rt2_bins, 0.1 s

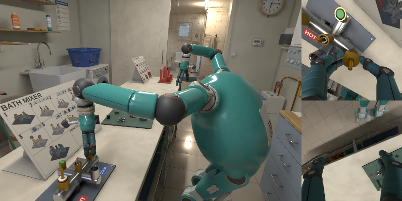R 345 -239 201, 0 -1 -100, 4 100 -1, 126, tips 0 -75 146, 12 74 147, -12 74 147. L 336 616 92, -3 1 -100, 81 -58 -3, 32, tips 0 25 145, 12 -24 146, -12 -25 147. Base. Camera -169 1000 501, 51 -80 -33, -84 -55 5

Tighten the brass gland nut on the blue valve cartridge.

0 128 128 128 128 128 128 0 128 128 128 128 128 128 128 128 128 128 128 128 128 128 85 220 128 128 128 128 128 128 128 128 128 128 128 128
